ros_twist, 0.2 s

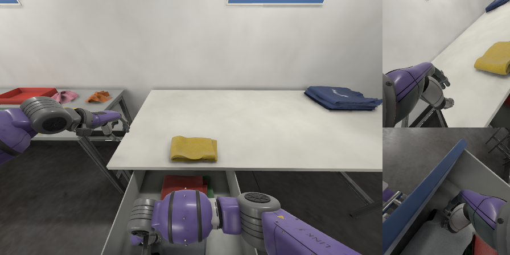R 270 129 675, -1 -45 -89, 0 89 -45, 7, tips 15 36 124, 23 58 125, 6 58 124, -10 43 56. L 552 278 943, 16 -5 -99, -93 34 -17, 32, tips 15 -23 124, 23 -70 126, 6 -71 125, -10 -40 66. Base. Head 0 40. Camera 181 0 1289, 76 0 -65, 0 -100 0

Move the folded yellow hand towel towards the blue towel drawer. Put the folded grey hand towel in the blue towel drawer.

right_twist: {linear: {x: -0.001, y: 0.033, z: -0.023}, angular: {x: -0.07, y: 0.01, z: 0.00}}
right_gripper: {position: 0.000}
right_thumb: {thumb_x: 0.000, thumb_y: 0.000, thumb_z: 0.000}
right_index: {index_x: 0.000, index_y: 0.000, index_z: 0.000}
right_middle: {middle_x: 0.000, middle_y: 0.000, middle_z: 0.000}
right_ring: {ring_x: 0.000, ring_y: 0.000, ring_z: 0.000}
left_twist: {linear: {x: 0.000, y: 0.000, z: 0.000}, angular: {x: 0.00, y: 0.00, z: 0.00}}
left_gripper: {position: 0.032}
left_thumb: {thumb_x: 0.000, thumb_y: 0.000, thumb_z: 0.000}
left_index: {index_x: 0.000, index_y: 0.000, index_z: 0.000}
left_middle: {middle_x: 0.000, middle_y: 0.000, middle_z: 0.000}
left_ring: {ring_x: 0.000, ring_y: 0.000, ring_z: 0.000}
cmd_vel: {linear: {x: 0.000, y: 0.000}, angular: {z: 0.00}}
head: {pan: 0.00, tilt: 0.00}
